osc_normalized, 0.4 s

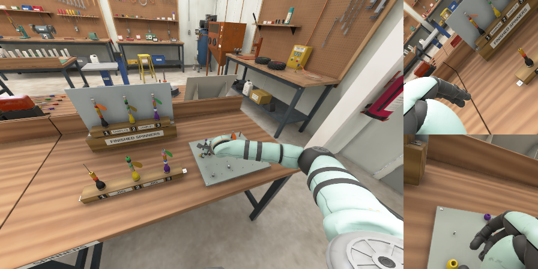R 594 -222 33, 20 37 -91, 87 -49 -1, 14, tips 14 21 90, 14 58 92, 6 36 62. L 307 401 318, 0 0 -100, -100 0 0, 81, tips 13 10 103, 18 -89 104, 3 -90 105. Base. Head -20 32. Camera 153 -31 549, 71 -29 -63, -34 -94 5

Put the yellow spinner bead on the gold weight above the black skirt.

[0.003, -0.057, -0.037, 0.001, 0.003, -0.018, 0.66, 0.000, 0.000, 0.000, 0.000, 0.000, 0.000, 0.000, 0.000, 0.000, 0.000, 0.000, 0.000, 0.000, 0.000, 0.000, -1.00, 0.000, 0.000, 0.000, 0.000, 0.000, 0.000, 0.000, 0.000, 0.000, 0.000, 0.000, 0.000, 0.000, 0.000]
